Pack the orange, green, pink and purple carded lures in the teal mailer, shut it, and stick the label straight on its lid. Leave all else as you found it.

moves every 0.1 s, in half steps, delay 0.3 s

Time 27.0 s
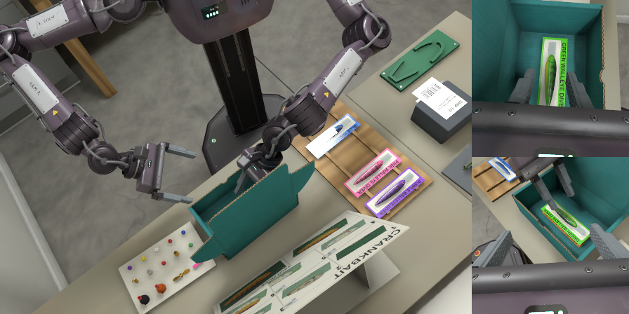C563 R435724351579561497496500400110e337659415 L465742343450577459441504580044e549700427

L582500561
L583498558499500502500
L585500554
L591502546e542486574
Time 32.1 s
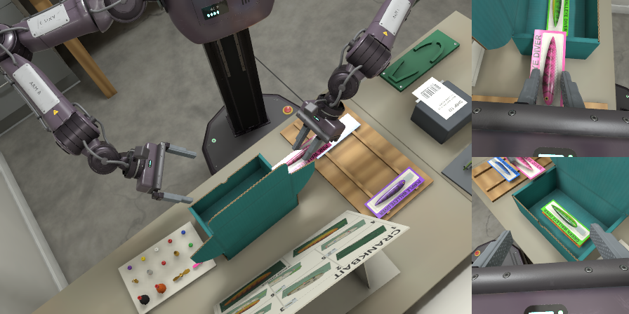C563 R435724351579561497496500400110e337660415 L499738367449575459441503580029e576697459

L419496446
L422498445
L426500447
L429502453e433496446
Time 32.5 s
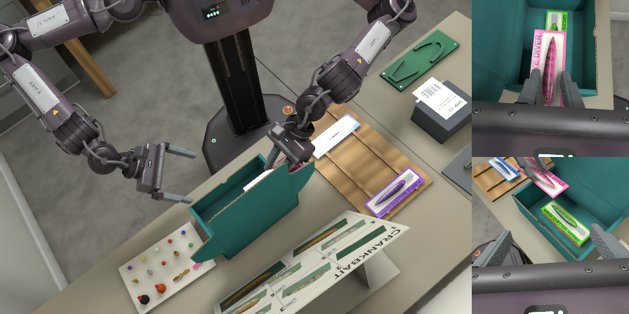C563 R435724351579561497496500400110e337660415 L480737354449575459441503580029e564700440

L447502463e444498460
L467500477
L485498490
hold
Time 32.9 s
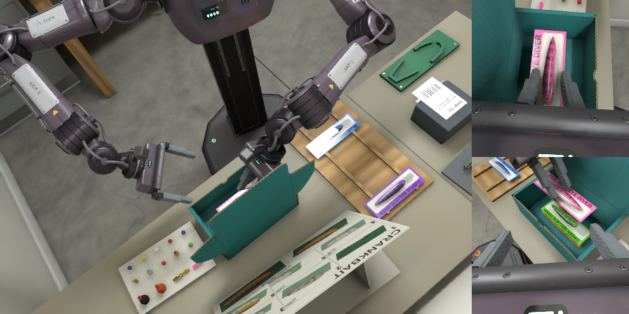C563 R435724351579561497496500400110e337660415 L464738342449576459441503581029e549699426

hold
hold
L501516503
L503534504
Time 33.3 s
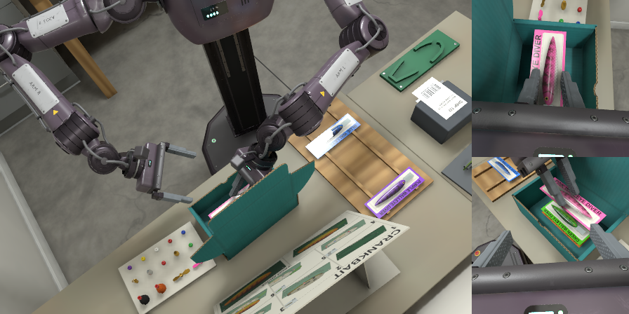C563 R435724351579561497496500400110e337660415 L460738339449575459440504580029e545699423

L503550504500502500500
L503556504
L503546504
L503530504
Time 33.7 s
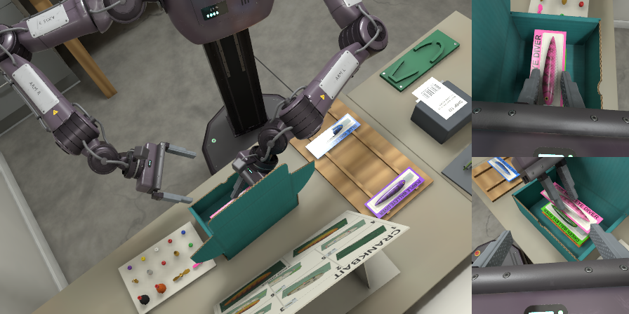C563 R435724351579561497496500400110e337660415 L460743339449575459441503580029e545700424

L501514503
hold
hold
hold
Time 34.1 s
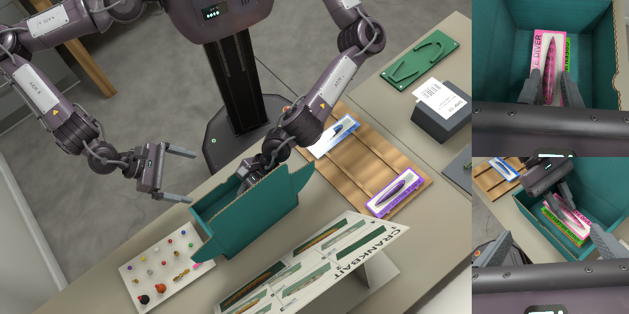C563 R435724351579561497496500400110e337660415 L461752339448575459441503581029e544703426

L501498503500500500515
hold
hold
hold
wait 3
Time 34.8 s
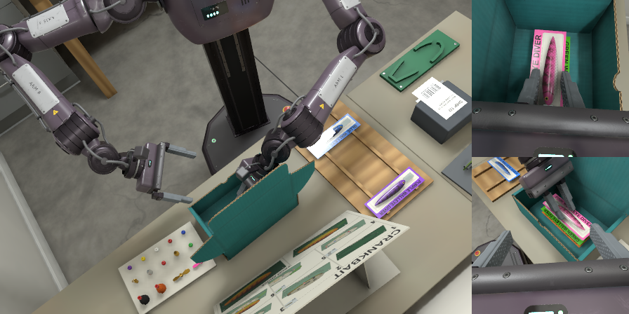C563 R435724351579561497496500400110e337660415 L461753339449576459441503581030e544703426

hold
L503488504
L506470505
L515450514
L530436525
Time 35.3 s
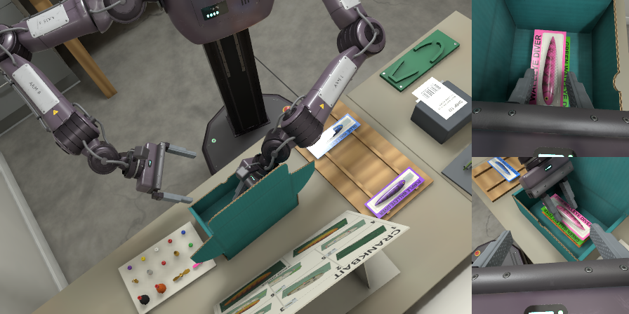C563 R435724351579561497496500400110e337660415 L461752339449576460441503581044e544703426

L548444539
L569468551e554502544
L580488560
L583494562499500502500
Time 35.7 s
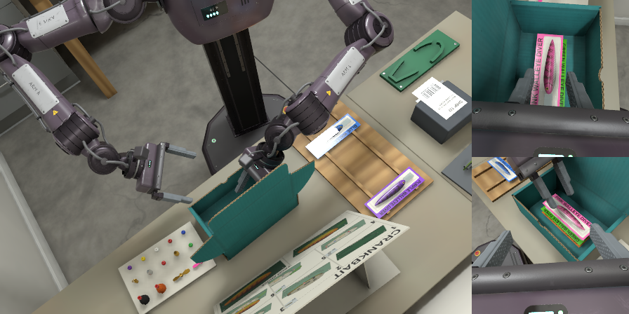C563 R435724351579561497496500400110e337660415 L465741343449575459441504581044e548701427

L582496559
L581498559
L584498556
L588500547
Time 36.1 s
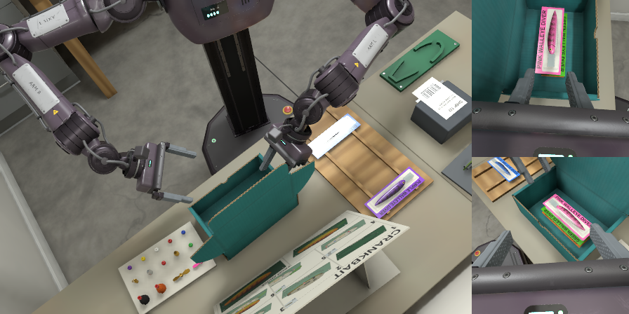C563 R435724351579561497496500400110e337660415 L483738356448575459441504581044e562701440

L594504532
L599506516
L600508499499498502500
L597510482
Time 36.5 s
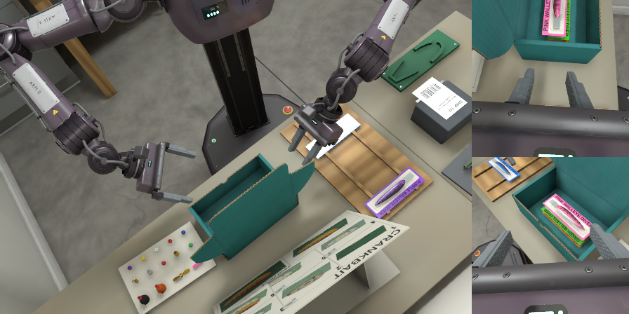C563 R435724351579561497496500400110e337660415 L502738367448575459441504581044e575697457

L593512469
L591512457
L587512453
L586512455500500500500
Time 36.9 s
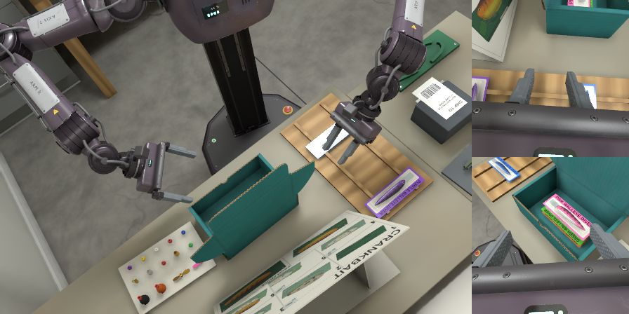C563 R435724351579561497496500400110e337660415 L524740365448574458440504580044e580692466

L583512456
L581510457
L568508464
L550506475
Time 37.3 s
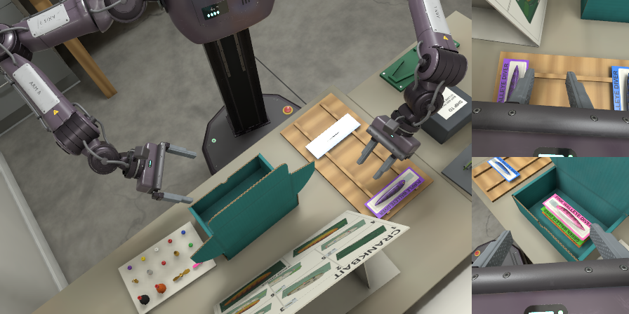C563 R435724351579561497496500400110e337660415 L544744354447574458440503580044e579690459

L528504487e492482470
L512500497e498486486
hold
hold
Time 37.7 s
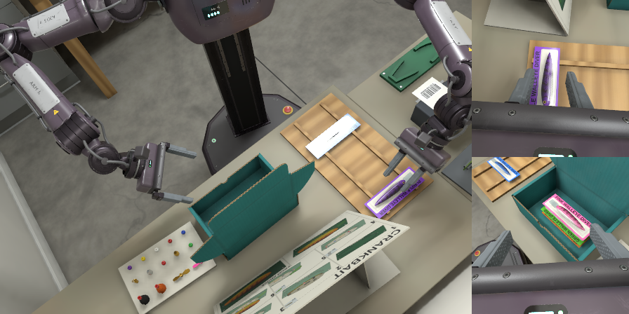C563 R436724351579562497496500400110e337659415 L557746346447574458440503580044e576686448

L499500502
hold
L499506502
L498518504
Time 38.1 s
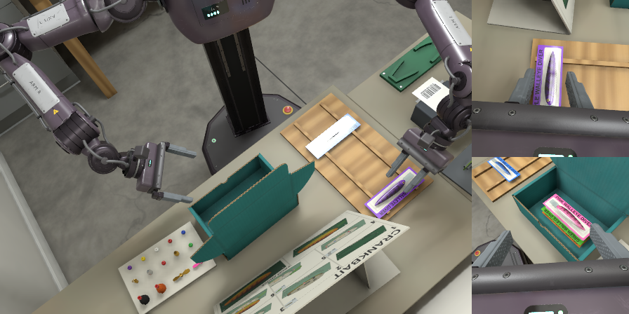C563 R435724351579561497496500400110e337659415 L558746346448574458440503580044e576685447

L497532505
L499540506
L500540504
L500532504
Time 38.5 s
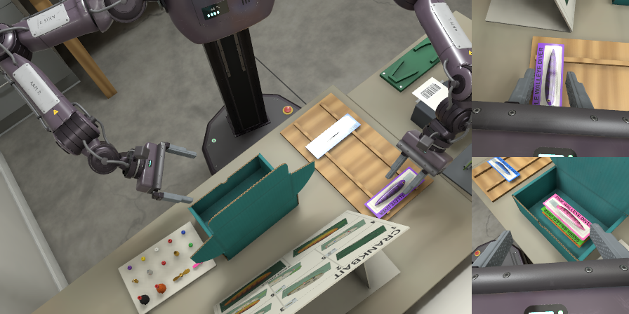C563 R435724351579561497496500400110e337659415 L558749346448574458440503580044e576685447

L498520504
hold
hold
L501498503
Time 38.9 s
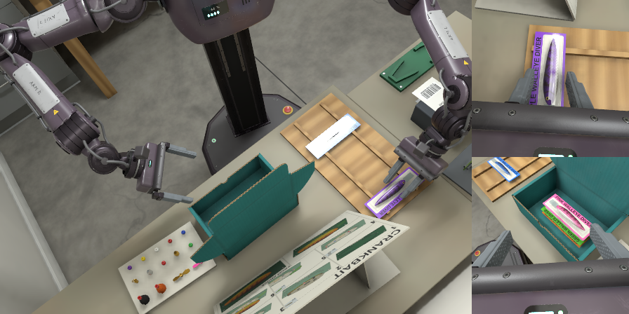C563 R435724351579561497496500400110e337659415 L558757347448574458440503580044e574688446

hold
hold
L498498504499500502482
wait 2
L501498503
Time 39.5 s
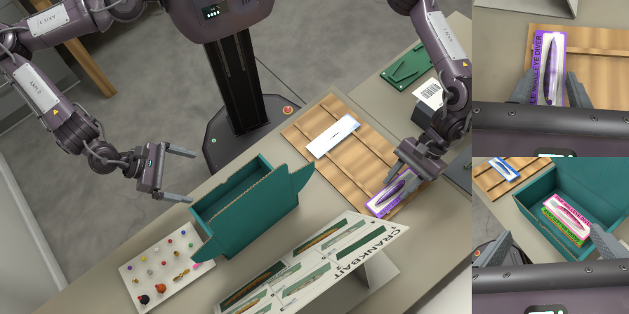C563 R435724351579561497496500400110e337659415 L558757347448574458440503580044e574688446

hold
hold
L498488504498500499496
L498468504
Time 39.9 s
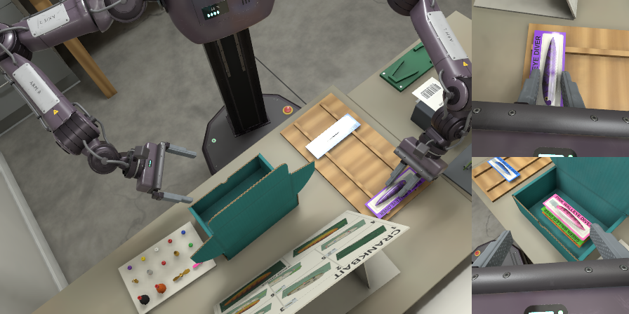C563 R435724351579561497496500400110e337659415 L558757347447574458440503580029e574688446

L482456518
L458456542
L436466560
L426474567
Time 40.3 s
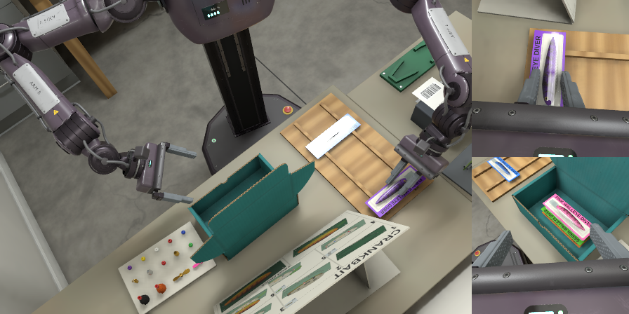C563 R435724351579561497496500400110e337659415 L558755347448574457440504580029e575688447

L422480569
L421480568
L418480565
L414480559
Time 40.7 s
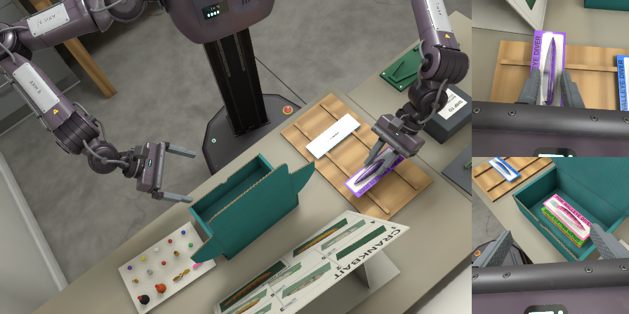C563 R435724351579561497496500400110e337659415 L543746360448574457440504580029e581689462

L408480544
L404480520
L401480493
L405482468
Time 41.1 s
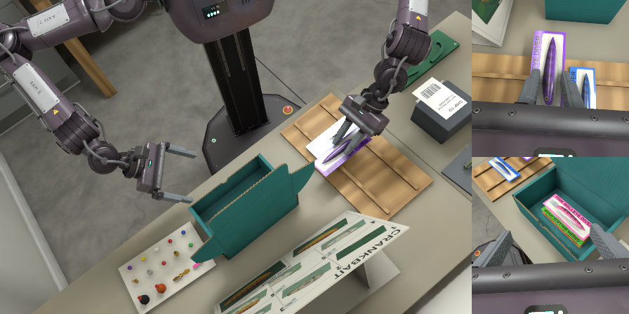C563 R435724351579561497496500400110e337660415 L525742373448574457440504580029e583688474

L409484454
L414486448
L416490444
L416492444
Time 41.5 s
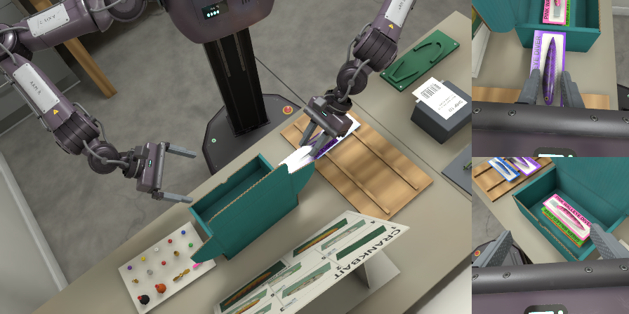C563 R435724351579561497496500400110e337660415 L503738369447574457440504580029e579694465

L416494444
L417498442
L419500443
L422502445
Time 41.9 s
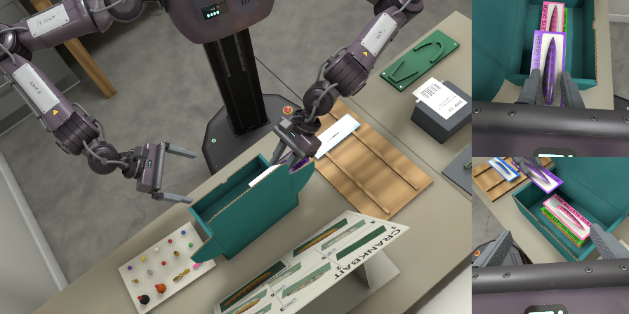C563 R435724351579561497496500400110e337660415 L484737356448574458440504580029e568698445

L436502454
L454500467
L475498483
L491498496
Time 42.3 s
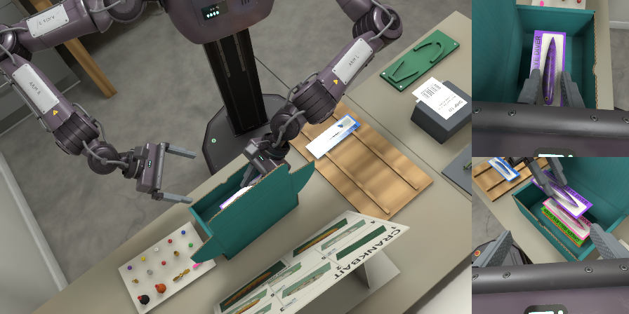C563 R435724351579561497496500400110e337660415 L465737343448574458441504580029e553698429

hold
hold
hold
L502512501
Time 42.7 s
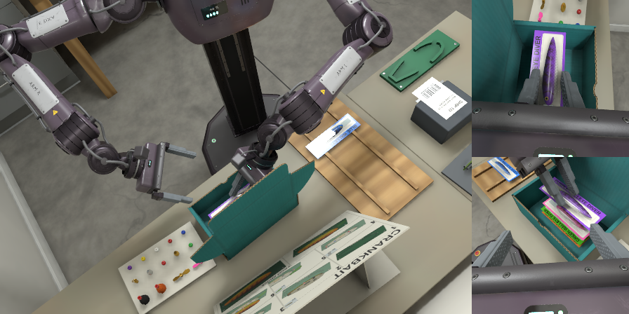C563 R435724351579561497496500400110e337660415 L460738339448574457440504580029e547697424

L504526502
L503536504500502500500e489516504
L503538504e490518506
L503532504500500500500
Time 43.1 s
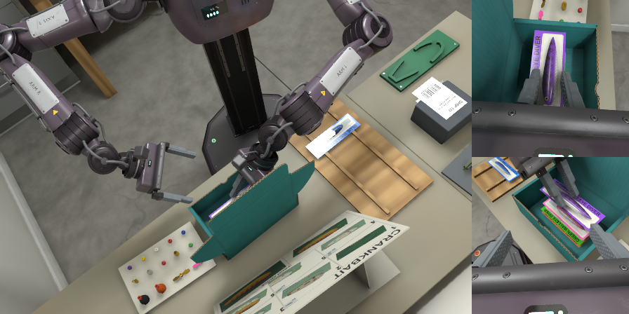C563 R435724351579561497496500400110e337660415 L460740339448574458440504580029e547698424

L503522504
L501512503
L501502503
hold
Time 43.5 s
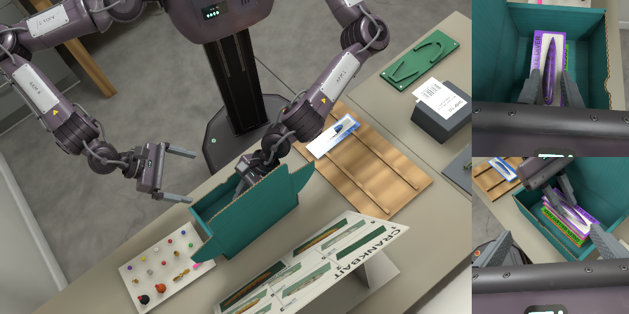C563 R435724351579561497496500400110e337660415 L461747339447574458441504581029e546701426

hold
L501498503500500500515
hold
hold
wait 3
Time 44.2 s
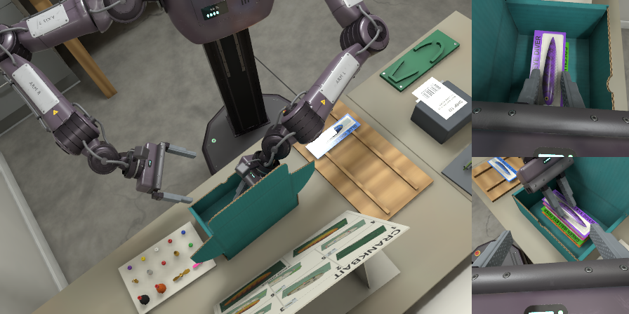C563 R435724351579561497496500400110e337660415 L461749339447574458441504581029e546702426

L503494504
L506476505
L511456510
L524438525502498501500
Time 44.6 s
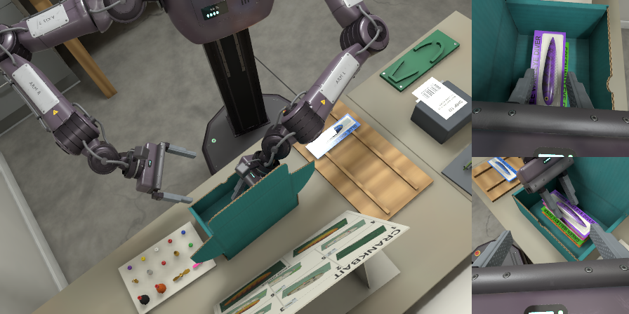C563 R435724351579561497496500400110e337660415 L461749339448574458441504581044e546702426

L541428540
L555430551502496501500
L564438560502494501500
L569442564502494501500
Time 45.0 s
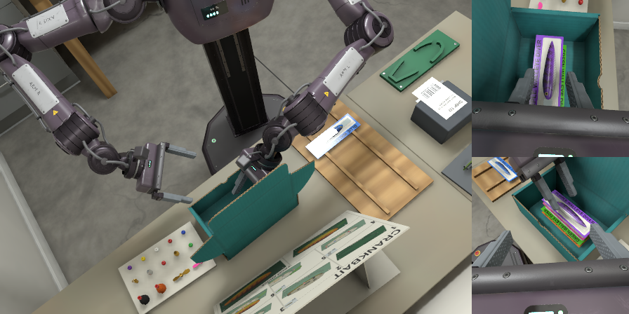C563 R435724351579561497496500400110e337660415 L463740342448574458440503580044e549699426

L569444564504494502500
L568446562504494502500
L564450557502496501500e555462547
L549462546502496501500e545462540
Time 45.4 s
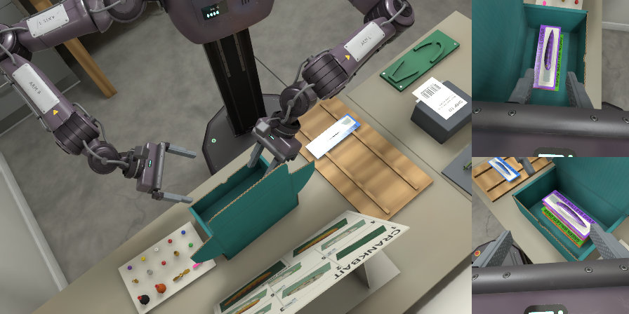C563 R435724351579561497496500400110e337660415 L477726354449574456437502578044e562695435

L533474533e529470527
L516486519502500501500e515482514
hold
hold
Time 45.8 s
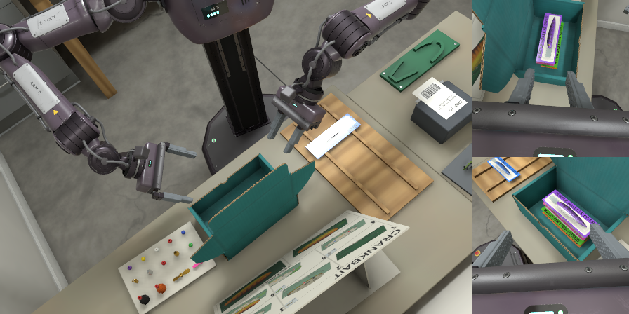C563 R435724351579561497496500400110e337660415 L490715365450574455434501575044e574688445

hold
L503498504
B498495504
B495487510
